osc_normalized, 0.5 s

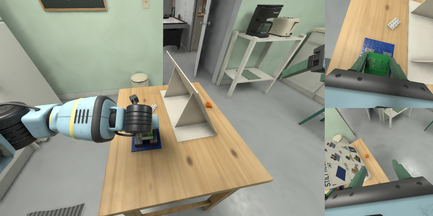R 535 -325 340, 72 -10 -68, -14 -99 0, 74. L 554 115 75, 57 13 -81, 23 -97 1, 63. Base. Camera 225 8 478, 74 7 -67, 9 -100 0

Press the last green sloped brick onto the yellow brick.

[0.000, 0.000, 0.000, 0.000, 0.000, 0.000, -0.34, 0.001, 0.001, -0.032, 0.000, 0.000, 0.000, 0.04, 0.000, 0.000, 0.000]
